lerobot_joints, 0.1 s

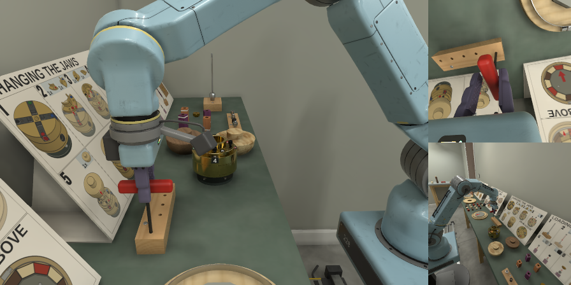R joints 9 32 30 89 -38 75 4, 586 100 110, 0 0 -100, 1 100 0, 29. Torso joints 434. Camera 493 474 350, -2 -92 -40, -100 3 -1
{"j1.pos": 9.3, "j2.pos": 32.1, "j3.pos": 30.5, "j4.pos": 88.9, "j5.pos": -38.3, "j6.pos": 75.3, "j7.pos": 4.3, "grip.pos": 40, "t1.pos": 434.4}

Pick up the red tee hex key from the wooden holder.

{"j1.pos": 9.3, "j2.pos": 32.1, "j3.pos": 30.4, "j4.pos": 88.9, "j5.pos": -38.3, "j6.pos": 75.3, "j7.pos": 4.3, "grip.pos": 40, "t1.pos": 434.4}
